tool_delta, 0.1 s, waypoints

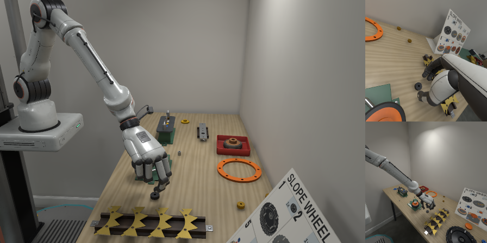R -93 516 771, 1 100 0, 70 -1 -72, 50, tips 21 31 176, 34 102 178, 9 102 177, -14 57 94, -30 55 85. Base. Camera 1403, 0 36 93, 100 -1 0

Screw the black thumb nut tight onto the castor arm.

R502500540500500500499t500500500m500500500r500500500l501501499 B500500500
